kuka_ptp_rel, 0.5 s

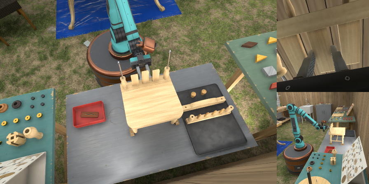R joints 57 -6 142 13 -46 -9, 367 -540 254, 40 -92 0, 92 40 0, 35. Base. Camera 460 -1000 970, -13 45 -88, 98 18 -6

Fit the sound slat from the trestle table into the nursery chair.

PTP_REL {A1 -0.02, A2 0.83, A3 0.53, A4 -0.25, A5 -1.33, A6 0.40}
GRIP(0.3)
